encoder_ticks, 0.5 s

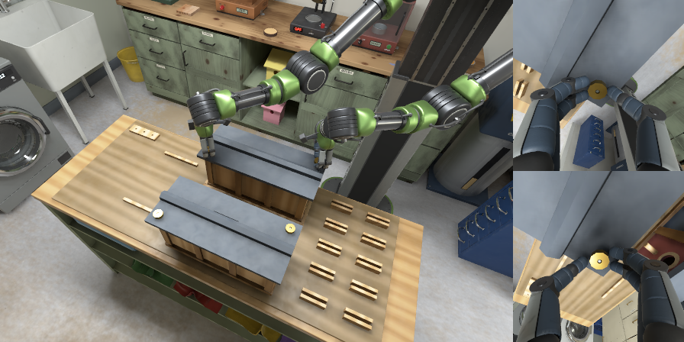R joints 34 48 47 -40 -103 -82, 564 -637 216, 0 0 -100, 76 65 0, 31, tips 0 -24 145, 12 24 147, -12 24 146. L joints -48 42 58 40 -105 88, 444 -276 217, 0 1 -100, -86 -51 -1, 25, tips 0 21 144, 12 -21 146, -12 -21 146. Torso joints 792. Base. Camera 1113 -235 936, -58 -23 -78, -41 91 4
2440,2593,2585,1596,874,1116,31,0,-24,145,12,24,147,-12,24,146,1507,2524,2712,2506,849,3045,25,0,21,144,12,-21,146,-12,-21,146,792,0,0,2048

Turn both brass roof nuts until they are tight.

2439,2510,2733,1603,1019,836,20,0,-18,145,12,16,147,-12,18,146,1506,2449,2842,2482,1009,3318,17,0,17,145,12,-16,146,-12,-17,146,792,0,0,2048
